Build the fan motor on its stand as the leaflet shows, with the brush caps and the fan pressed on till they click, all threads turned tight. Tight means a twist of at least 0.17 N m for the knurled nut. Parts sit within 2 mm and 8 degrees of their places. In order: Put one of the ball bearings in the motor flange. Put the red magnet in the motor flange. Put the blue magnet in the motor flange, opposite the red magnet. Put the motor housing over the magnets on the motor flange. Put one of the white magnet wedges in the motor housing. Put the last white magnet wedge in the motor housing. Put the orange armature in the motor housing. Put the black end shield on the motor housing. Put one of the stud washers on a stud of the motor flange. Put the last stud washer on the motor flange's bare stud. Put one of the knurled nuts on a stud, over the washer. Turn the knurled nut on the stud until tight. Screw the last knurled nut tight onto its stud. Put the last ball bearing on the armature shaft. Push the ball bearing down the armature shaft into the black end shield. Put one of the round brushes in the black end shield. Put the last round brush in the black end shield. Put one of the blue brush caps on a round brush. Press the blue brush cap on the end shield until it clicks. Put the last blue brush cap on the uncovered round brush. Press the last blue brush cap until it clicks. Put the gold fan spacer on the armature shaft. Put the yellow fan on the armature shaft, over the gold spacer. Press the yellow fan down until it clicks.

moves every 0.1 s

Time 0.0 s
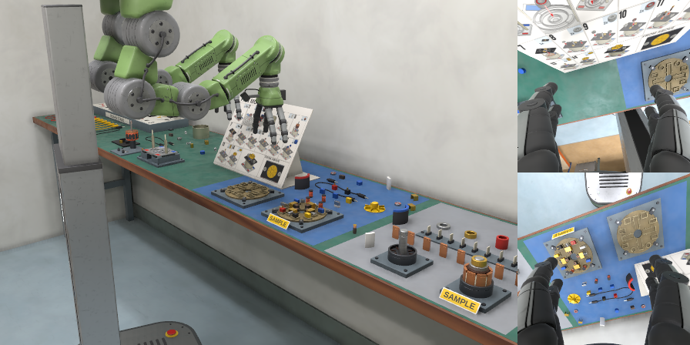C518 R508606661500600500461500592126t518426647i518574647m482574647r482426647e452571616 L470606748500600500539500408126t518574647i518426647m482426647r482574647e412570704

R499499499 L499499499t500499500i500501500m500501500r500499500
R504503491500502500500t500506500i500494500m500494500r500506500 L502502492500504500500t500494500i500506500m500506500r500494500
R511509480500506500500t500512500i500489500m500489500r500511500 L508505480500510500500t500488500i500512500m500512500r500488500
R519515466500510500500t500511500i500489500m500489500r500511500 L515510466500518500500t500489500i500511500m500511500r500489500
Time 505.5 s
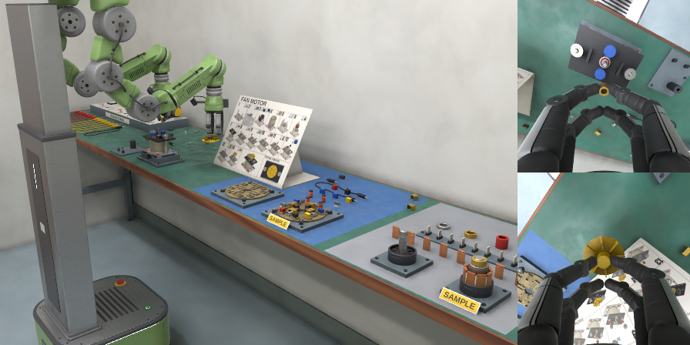C518 R457627754499600500506500600016t519485646i518516646m482508644r482492644e399592713 L399621806501600501413501549008t518512646i518488646m482494644r482506644e329582781

L492498485498503501500
hold
L499500499
hold
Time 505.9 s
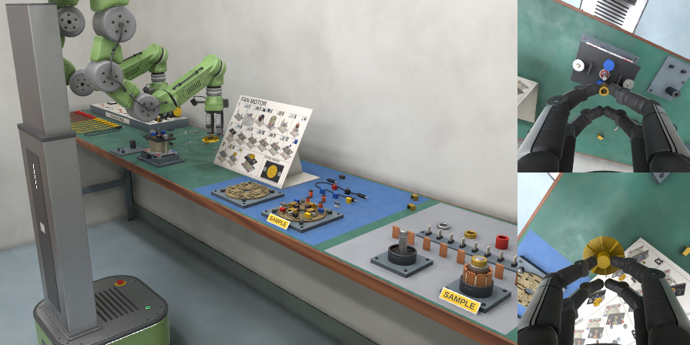C518 R457628755499600500506500600016t519485646i518516646m482509644r482492644e399592713 L397620802501600500414501551008t518512646i518488646m482494644r482506644e327581780

L498501499
L498505498
L497510497
L497511497
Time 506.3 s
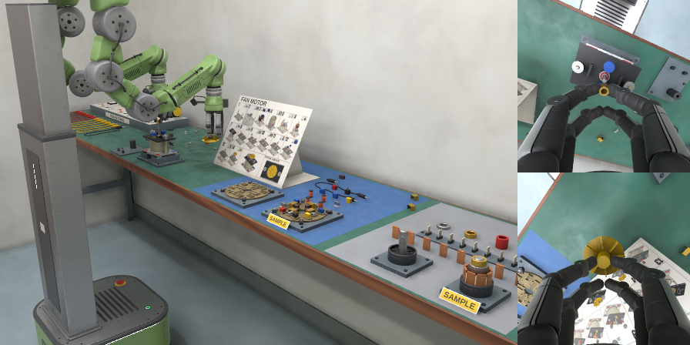C518 R457627754499600500506500600016t519485646i518516646m482508644r482492644e399592713 L397623801500600500414501551008t518512646i518488646m482494644r482506644e326582780

L498510498
L499508499
L499505499
L499503499
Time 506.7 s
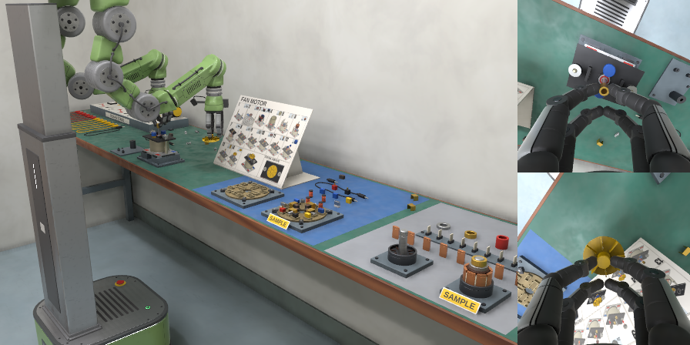C518 R457627754499600500506500600016t519485646i518516646m482509644r482492644e399592713 L396626801500600499414501551008t518512646i518488646m482494644r482506644e325584780

L499502500
L499502500
hold
hold
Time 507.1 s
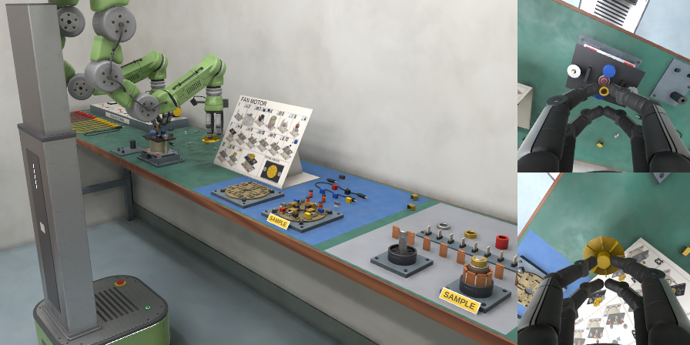C518 R457627754499600500506500600016t519485646i518516646m482508644r482492644e399592713 L396627801500600499414501551008t518512646i518488646m482494644r482506644e325584780

hold
L499503499
L499507499
L499508500
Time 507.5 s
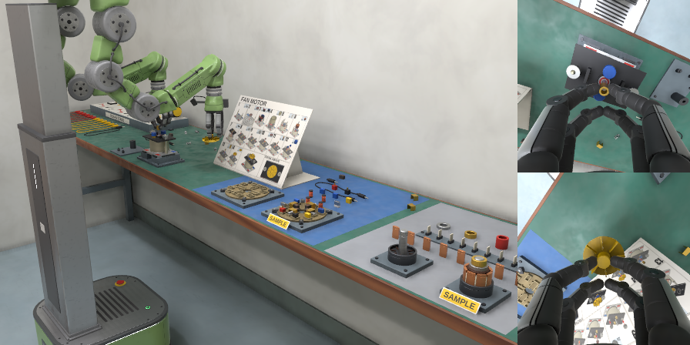C518 R457627754499600500506500600016t519485646i518516646m482509644r482492644e399592713 L396629801500600500414501551008t518512646i518488646m482494644r482506644e325585780

L499507500
hold
hold
hold
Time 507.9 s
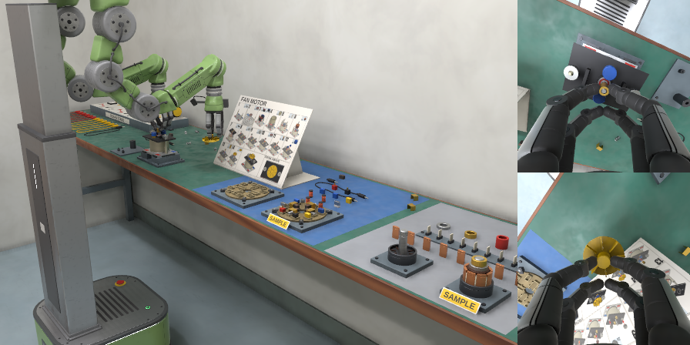C518 R457627754499600500506500600016t519485646i518516646m482508644r482492644e399592713 L396631801500600499414501551008t518512646i518488646m482494644r482506644e324586780

Lt500496499i500507498m500503499r500497499
Lt500501500i500501500m500501500r500499500
Li500499500m500499500r500501500
Lt500501500i500498500m500498500r500502500
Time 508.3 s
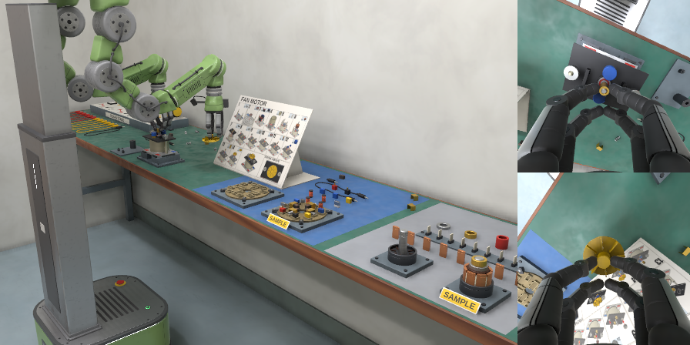C518 R457627754499600500506500600016t519485646i518516646m482509644r482492644e399592713 L396631801500600499414501551011t518514647i518486647m482493645r482507645e324586780

Lt500502500m500498500r500502500
Lt500503500i500498500m500497500r500503500
Li500497499m500495500r500505500
Lt500502500i500497500m500493501r500506501
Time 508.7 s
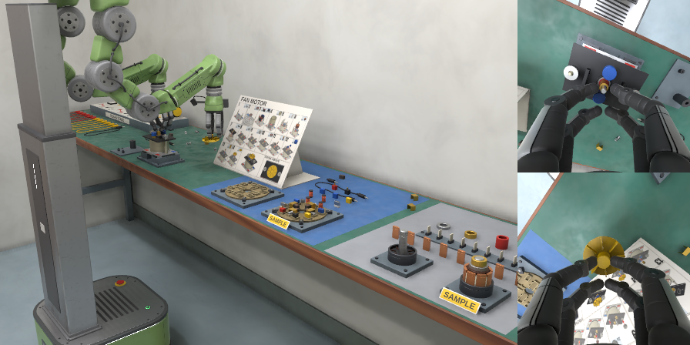C518 R457627754499600500506500600016t519485646i518516646m482508644r482492644e399592713 L396631801500600499414501551016t518516647i518484647m482490645r482510644e324586780

Lm500494502r500506502
Lt500501500m500495502r500505502
Lm500497501
Lr500502500
hold
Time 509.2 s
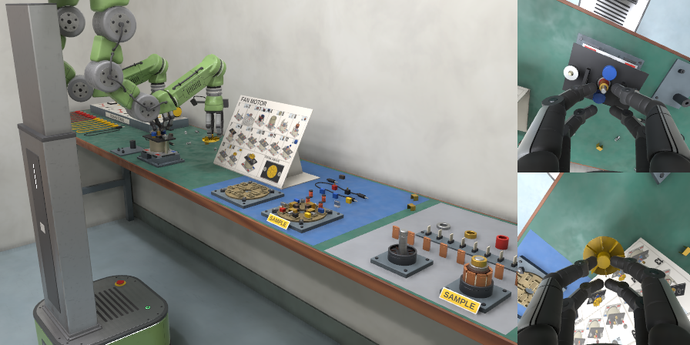C518 R457627754499600500506500600016t519485646i518516646m482508644r482492644e399592713 L396631801500600499414501551019t518518647i518482647m482483647r482517646e324586780

Lm500499500r500501500
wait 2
R489497508500496500500 L499487500500497500500
R477495517500492500500 L498476505500493500500
R465493526500488500500 L491478523500490500500
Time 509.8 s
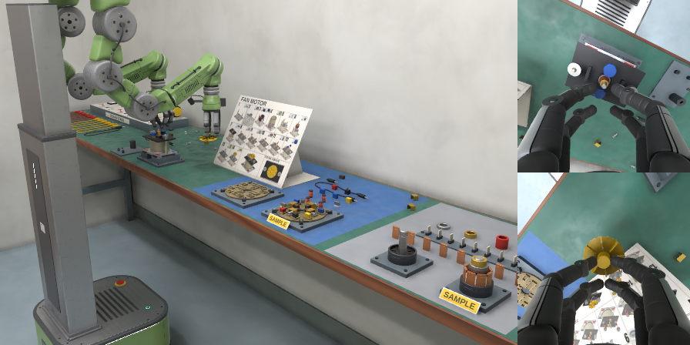C518 R453627758499600500500500600016t519485646i518516646m482508644r482492644e397592713 L396626802501600500412501547019t518518647i518482647m482482647r482518646e325583780

R457492533500485500500 L484489542500488500500
R453492538500483500500 L480499553500485500500
R452493539500481500500 L480506555501484500500
R452493538501479501500 L481510555501482500500
